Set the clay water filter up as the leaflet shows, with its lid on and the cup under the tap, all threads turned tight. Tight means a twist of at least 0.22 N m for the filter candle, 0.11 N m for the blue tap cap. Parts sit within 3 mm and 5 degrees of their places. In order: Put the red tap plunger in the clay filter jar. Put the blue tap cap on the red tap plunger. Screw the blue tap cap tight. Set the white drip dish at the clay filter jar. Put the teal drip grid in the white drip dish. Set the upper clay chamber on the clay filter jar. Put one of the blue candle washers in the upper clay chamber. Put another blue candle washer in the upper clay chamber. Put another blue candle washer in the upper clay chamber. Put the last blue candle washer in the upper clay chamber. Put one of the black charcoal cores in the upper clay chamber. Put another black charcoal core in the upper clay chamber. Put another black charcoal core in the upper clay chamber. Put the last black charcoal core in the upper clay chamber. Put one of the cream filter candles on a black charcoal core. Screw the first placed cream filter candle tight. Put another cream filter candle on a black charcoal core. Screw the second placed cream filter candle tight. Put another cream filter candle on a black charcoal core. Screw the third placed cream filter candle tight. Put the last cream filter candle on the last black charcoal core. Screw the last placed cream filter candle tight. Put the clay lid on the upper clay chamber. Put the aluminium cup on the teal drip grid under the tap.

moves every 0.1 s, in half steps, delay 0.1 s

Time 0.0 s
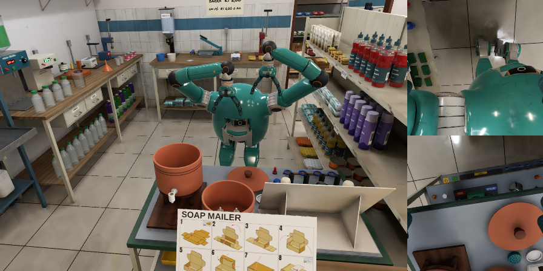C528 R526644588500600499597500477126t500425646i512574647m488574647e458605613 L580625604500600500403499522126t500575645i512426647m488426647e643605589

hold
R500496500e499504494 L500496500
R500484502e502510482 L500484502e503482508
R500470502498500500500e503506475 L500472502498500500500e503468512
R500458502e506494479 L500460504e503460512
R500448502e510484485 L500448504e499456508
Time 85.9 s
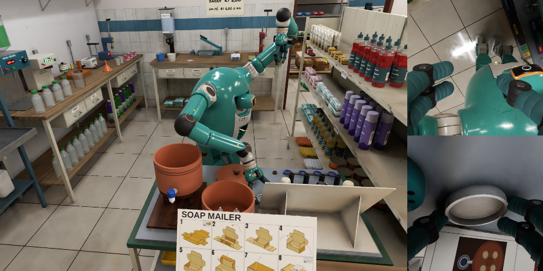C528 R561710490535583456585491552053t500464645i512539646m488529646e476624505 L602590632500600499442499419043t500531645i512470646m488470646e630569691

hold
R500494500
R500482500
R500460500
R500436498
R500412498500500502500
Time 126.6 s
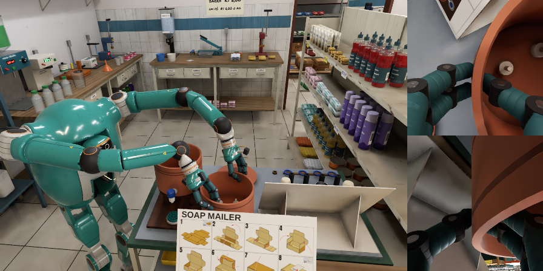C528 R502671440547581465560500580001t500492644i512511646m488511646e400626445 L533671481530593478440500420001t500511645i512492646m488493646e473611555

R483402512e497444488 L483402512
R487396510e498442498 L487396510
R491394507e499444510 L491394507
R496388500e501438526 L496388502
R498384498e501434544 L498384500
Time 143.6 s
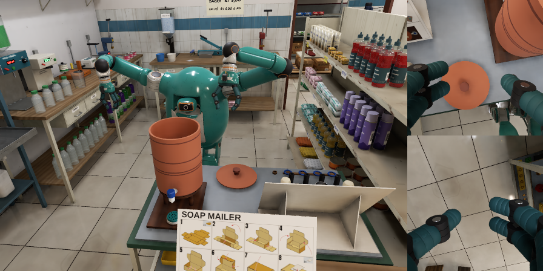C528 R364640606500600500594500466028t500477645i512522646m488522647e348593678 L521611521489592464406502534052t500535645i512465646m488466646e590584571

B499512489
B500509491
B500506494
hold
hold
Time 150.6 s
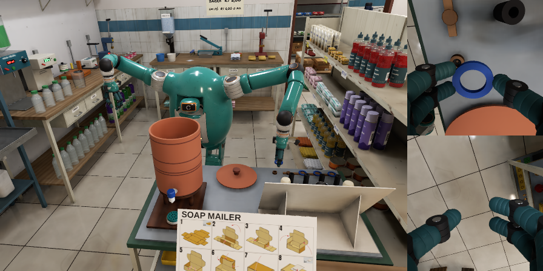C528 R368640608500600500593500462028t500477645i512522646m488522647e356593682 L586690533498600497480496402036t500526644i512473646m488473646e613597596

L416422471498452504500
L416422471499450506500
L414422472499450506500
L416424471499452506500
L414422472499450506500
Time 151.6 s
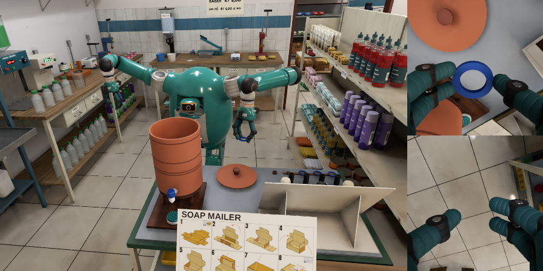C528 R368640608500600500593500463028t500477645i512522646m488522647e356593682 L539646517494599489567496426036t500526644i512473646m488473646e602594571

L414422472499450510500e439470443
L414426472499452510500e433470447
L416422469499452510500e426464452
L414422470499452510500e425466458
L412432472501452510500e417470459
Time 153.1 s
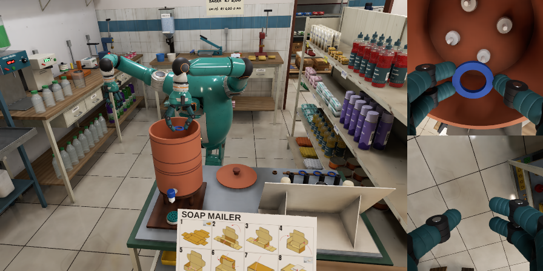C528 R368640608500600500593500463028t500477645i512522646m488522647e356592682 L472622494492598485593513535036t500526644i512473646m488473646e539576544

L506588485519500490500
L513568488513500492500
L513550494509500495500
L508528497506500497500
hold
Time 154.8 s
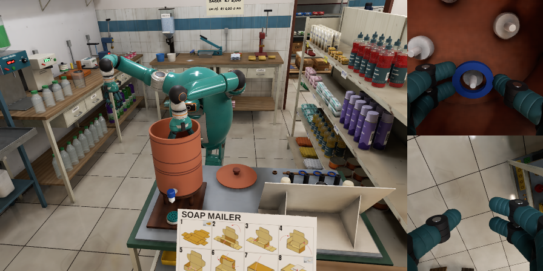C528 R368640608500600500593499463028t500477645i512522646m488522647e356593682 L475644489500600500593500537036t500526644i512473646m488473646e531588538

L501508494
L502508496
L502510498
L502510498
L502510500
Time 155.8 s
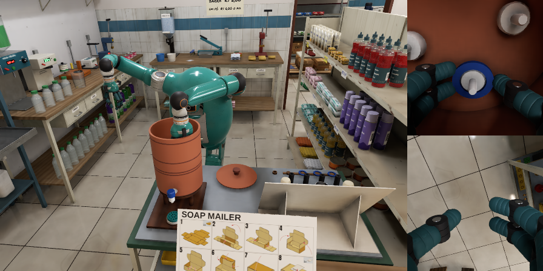C528 R368640608500600500593499462028t500477645i512522646m488522647e356593682 L475649488500600500593500537036t500526644i512473646m488473646e531590537

hold
hold
hold
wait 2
Lt500498500m500502500
Lt500499500i500501500m500501500
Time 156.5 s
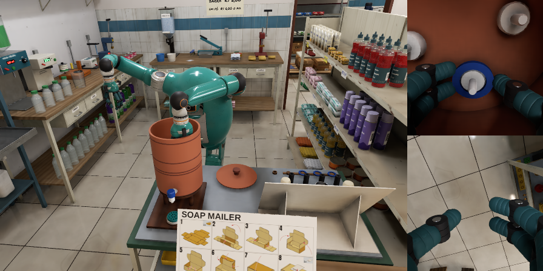C528 R368640608500600500593499463028t500477645i512522646m488522647e356593682 L475649488500600500593500537036t500526644i512473646m488473646e531590537

Lt500501500i500499500m500499500
Lt500502500i500497500m500497500
Lt500502500i500497500
Lt500502500
Lm500498500
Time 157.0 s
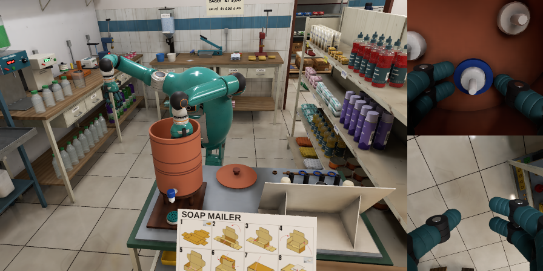C528 R368640608500600500593500463028t500477645i512522646m488522647e356593682 L475649488500600500593500537040t500528645i512471646m488471646e531590537

hold
Lm500498500
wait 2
L500490500
L500476500
L494452503496500502500t500501500
L493430507494500503500t500502500i500499500
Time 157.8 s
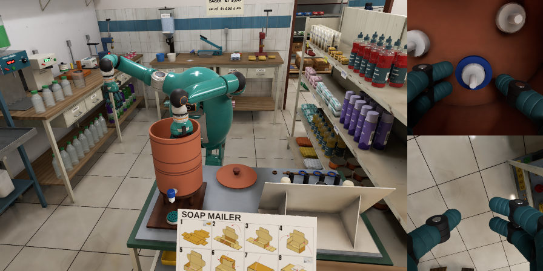C528 R368640608500600500593500463028t500477645i512522646m488522647e356593682 L475645488500600500593500537043t500530645i512470646m488469646e531589538

L493402509491500505500
L495386509487500508500
L510388513487504506500
L528406519490510503500t500501501
L559434523494516503500
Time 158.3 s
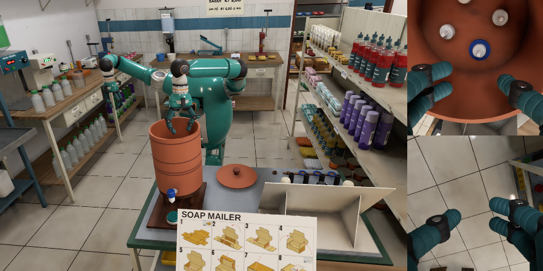C528 R367640608500600500593499462028t500477645i512522646m488522647e356593682 L475618491494599489594509534045t500531645i512469646m488469646e533577543

L586466528496522498500
L606494532500528496500
L615514533502530496500
L612534531501532494500
L604550530501532494500
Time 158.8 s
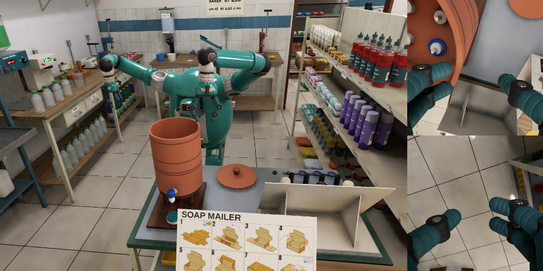C528 R368640608501600500593499463028t500477645i512522646m488522647e356593682 L502613499493599488599508510046t500532646i512469646m488469646e559574549

L600562531503532494500
L596568529504530496500
L596570529502530496500e583532543
L596570529502532496500
L594568529502532496500
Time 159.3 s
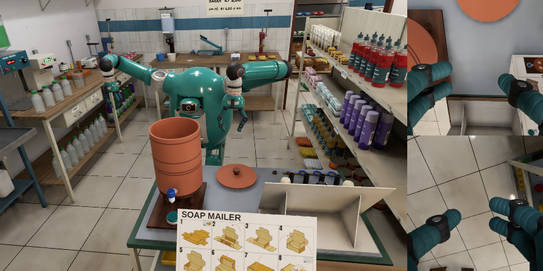C528 R368640608500600500593499463028t500477645i512522646m488522647e356593682 L529631508495599491598503480046t500532646i512469646m488469646e586584559

L596572529502532496500
L596568527502532496500
L598570529502532496500
L596568529502530496500
L596568529502530496500
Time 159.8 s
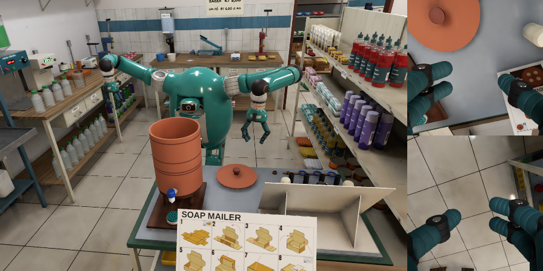C528 R368640608501600500593499463028t500477645i512522646m488522647e356593682 L556651516496600494587500451046t500532646i512469646m488469646e604593575

L594568527502532496500
L594570527502532496500e527524557
L596568529502532496500
L596568529502532498500
L596566527502532498500
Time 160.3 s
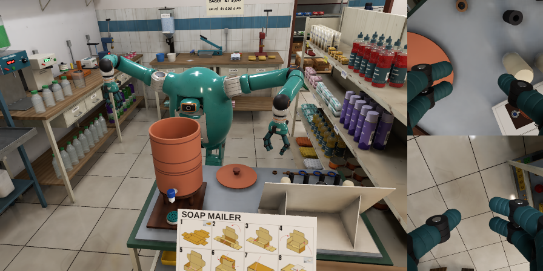C528 R368640608500600500593499463028t500477645i512522646m488522647e356593682 L583670525498600496569499427046t500532646i512469646m488469646e613600592

L596570527502532496500
L596570529502532496500e508510531
L594568529502532498500e507512523
L587562524500530498500e503508512
L577554521500524498500
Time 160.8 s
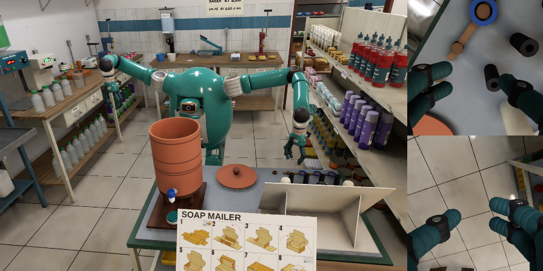C528 R368640608500600500593499463028t500477645i512522646m488522647e356593682 L609689533499600499544500410046t500532646i512469646m488469646e615602602

L556542518502518498500
L537526510500514498500e497490490
L519512506
hold
L500500500
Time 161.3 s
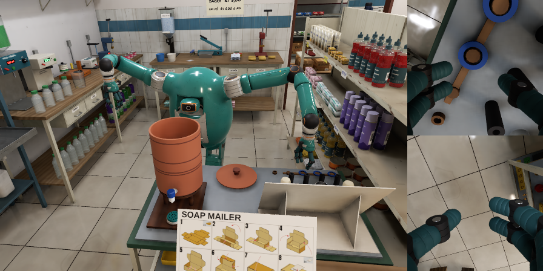C528 R368640608500600500593500463028t500477645i512522646m488522647e356593682 L621697537500600500532500405046t500532646i512469646m488469646e615601601

hold
L500502500t500503500i500496501m500497501
L500510500
L502522502t500503500m500497500
L504536504502500500500e493492471
L506546503e489490459
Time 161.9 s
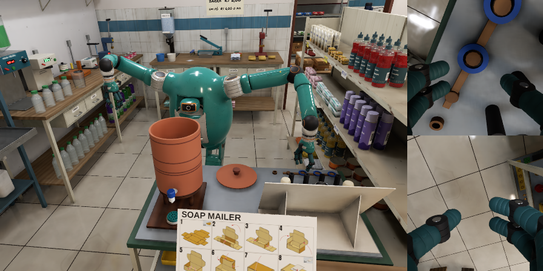C528 R368640608500600500593499463028t500477645i512522646m488522647e356593682 L621701537500600500532500405052t500535646i512466647m488466647e615601599

L506546503e489496459
L506540503e490498465
L502528502
L500516500
hold
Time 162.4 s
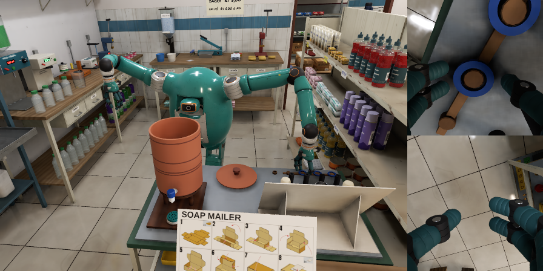C528 R368640608500600500593500462028t500477645i512522646m488522647e356593682 L622711537500600500531500405052t500535646i512466647m488466647e612600589

L500502500
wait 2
Lt500491500i500509500m500508500
Lt500498500i500502500m500501500
Lt500495499i500505499m500504499
Lt500494499i500507499m500505499
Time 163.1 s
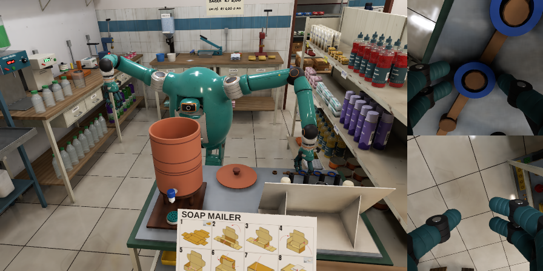C528 R367640608500600500593499463028t500477645i512522646m488522647e356593682 L622711538500600501532501405045t500531646i512467647m488469647e612600589

Lt500494499
hold
Lt500497499i500506499m500503500
Lt500496500m500503500
Li500505500
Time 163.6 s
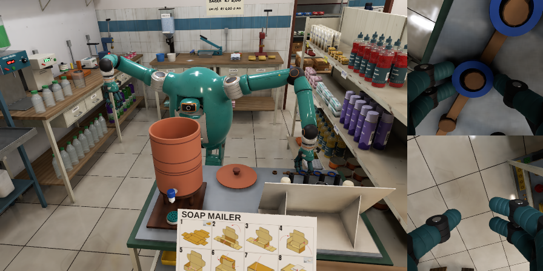C528 R367640608500600500593499463028t500477645i512522646m488522647e356593682 L622711538500600501532501405037t500526645i512472646m488473646e612600589

L498496500m500503500
L496486498t500496499i500505500m500504500
L483468496500498500500t500495498m500505499
L465450492498498502500i500505499e503484528
L444436486498496502500e503482530
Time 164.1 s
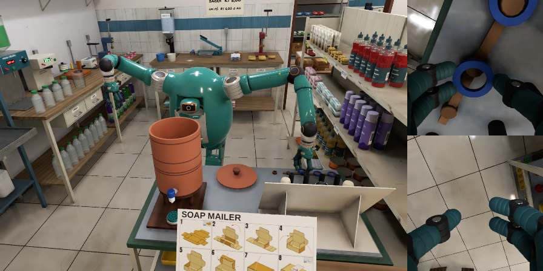C528 R368640608500600500593500462028t500477645i512522646m488522647e356593682 L619706537500600500532500405035t500526645i512473647m488474646e613599591

L425430482498496502500
L411426476496494502500
L407426477496494502500
L404424475496494502500
L404426475498494504500
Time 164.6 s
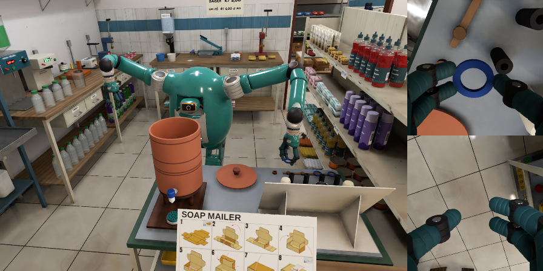C528 R367640608500600500593500462028t500477645i512522646m488522647e356593682 L597686531499600496537497407035t500526645i512473647m488474646e613595598

L402426475498494504500
L402426475496494504500
L402426475496494504500
L402426475496494504500
L404426475498494502500
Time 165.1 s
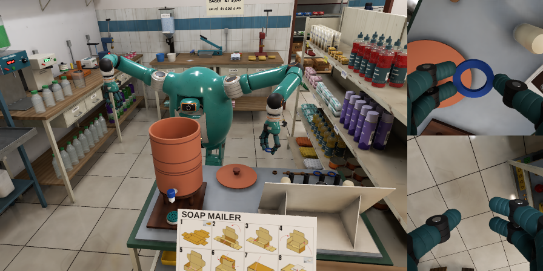C528 R368640608500600500593500462028t500477645i512522646m488522647e356593682 L570665523496600492543495410035t500526645i512473647m488474646e612595591

L404426475498494502500
L404428475496494504500
L402426475496494504500
L404426475496494502500
Re500502500 L404428475496494504500e444480432
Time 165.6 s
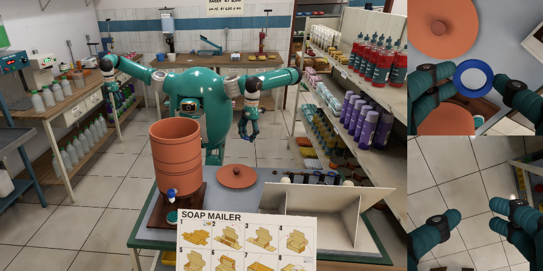C528 R368640608500600500593500462028t500477645i512522646m488522647e356593682 L543645516493599489549493413035t500526645i512473647m488474646e604595573

L404428475496494504500
L404426475496494502500
L404426475496494504500e421464445
L402426475496494504500
L400430475495494505500
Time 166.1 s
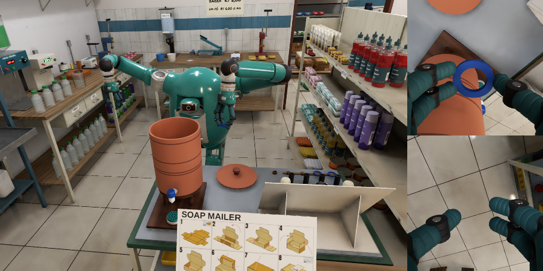C528 R368640608500600500593500463028t500477645i512522646m488522647e356593682 L516624508491598485554493416035t500526645i512473647m488474646e585587556

L398442472494494503500
L394454470496494502500
L388472469496494504500
L385492467495494505500
L385506467495494505500
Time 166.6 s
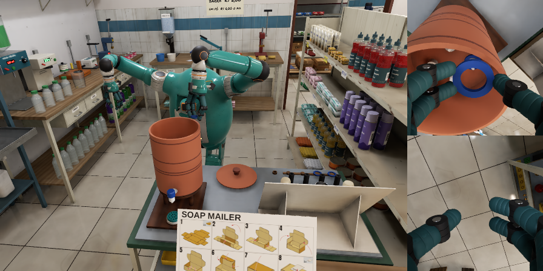C528 R367640608500600500593500462028t500477645i512522646m488522647e356593682 L486611500488598482559492420035t500526645i512473647m488474646e557580545

L394520468498494502500
L412536472502496500500
L435558475508496497500
L459578481515498492500
L476588485519500488500
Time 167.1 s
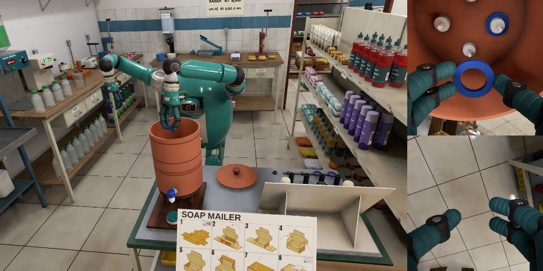C528 R367640608500600500593500463028t500477645i512522646m488522647e356593682 L462622492491598485563494422035t500526645i512473647m488474646e530583540

L484584488519500488500
L489572491515500490500
L493552495509500493500
L498526496506500497500
L500510498
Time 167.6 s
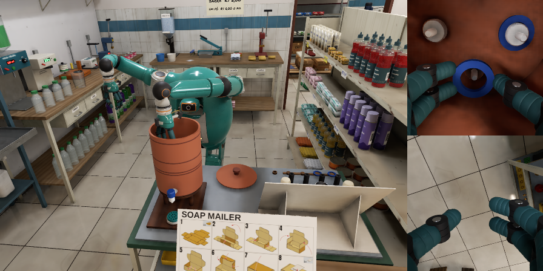C528 R367640608500600500593500463028t500477645i512522646m488522647e356593682 L459641490500600499562500422035t500526645i512473647m488474646e515595539

hold
hold
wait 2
L500502500
L498506498
L498508498
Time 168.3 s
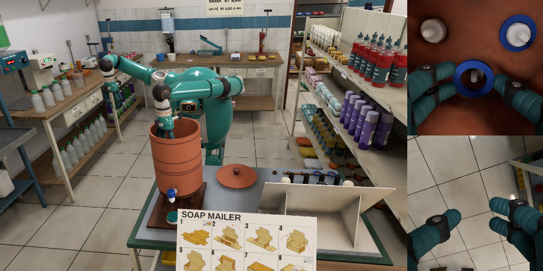C528 R368640608500600500593500462028t500477645i512522646m488522647e356593682 L459642490500600500562500422035t500526645i512473647m488474646e514596539

L498510498
L498510496
L498510496
L498510498
L498510498
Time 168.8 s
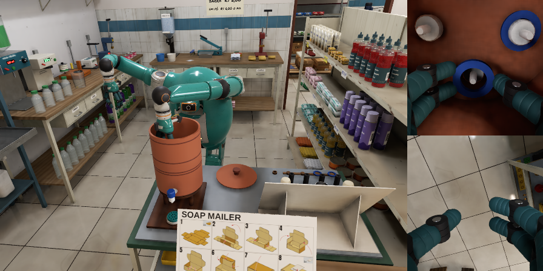C528 R368640608500600500593500463028t500477645i512522646m488522647e356593682 L459644489500600500562500422035t500526645i512473647m488474646e513597539

L498510498
L498508498
L498508498
L500510500
L500510500
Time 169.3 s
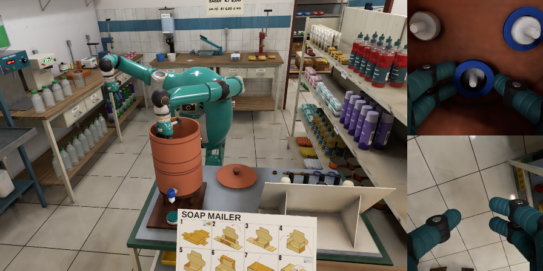C528 R368640608500600500593500463028t500477645i512522646m488522647e356593682 L458647489500600500562500422035t500526645i512473647m488474646e513598539

L500510500
L500510500
L500510500
L500508500
L500500500
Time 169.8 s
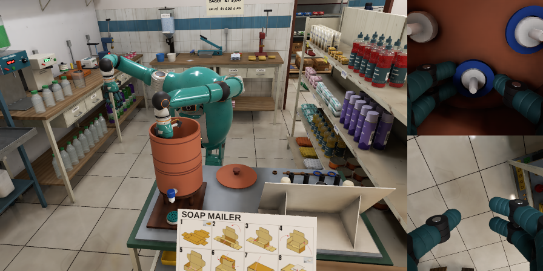C528 R368640608500600500593500463028t500477645i512522646m488522647e356593682 L458649489500600500562500422035t500526645i512474646m488475646e514600538

hold
hold
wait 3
Lt500496499i500504499m500503499
Lt500499500i500501500m500501500
Lt500501500i500499500m500499500
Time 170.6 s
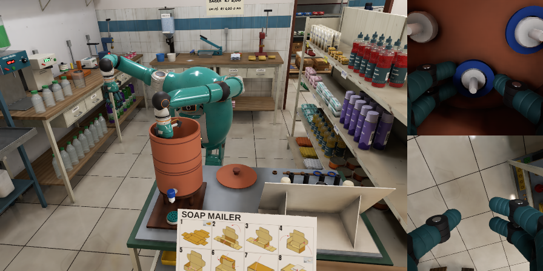C528 R368640608500600500593500463028t500477645i512522646m488522647e356593682 L458649489500600500562500422035t500526645i512474646m488475646e514600538

Lt500502500i500498500m500498500
Lt500503500i500496500m500496500
Lt500503500
hold
hold
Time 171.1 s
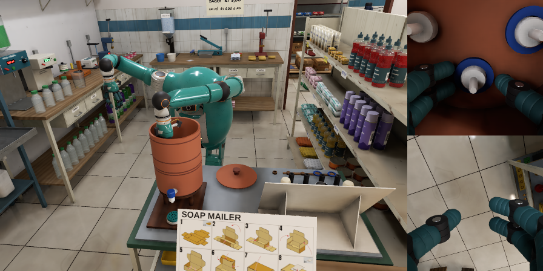C528 R368640608500600500593500463028t500477645i512522646m488522647e356593682 L458649489500600500562500422041t500530645i512471647m488471646e514600538

hold
hold
L500490500
L500476500
L502452502496500500500m500499500
L504430504492500503500t500501500
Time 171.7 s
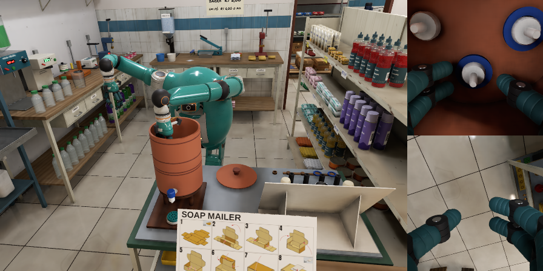C528 R368640608500600500593500463028t500477645i512522646m488522647e356593682 L458645489500600500562500422044t500531645i512470647m488470646e513598538

L507406505491500505500
L511394509489500507500
L523398511489502507500
L544412515491506505500
L569436518492512503500
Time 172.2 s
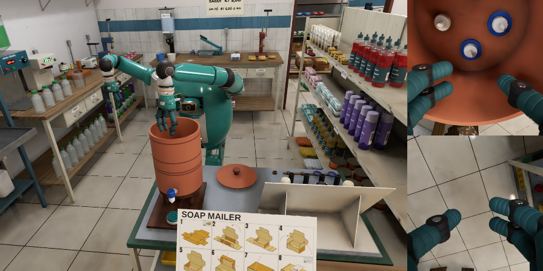C528 R367640608500600500593499462028t500477645i512522646m488522647e356593682 L461622491495599491562496422045t500531645i512470647m488470646e519585541

L589460522496514500500
L606480526500518498500
L614492527502520496500
L616506527502520496500
L612522527502520496500
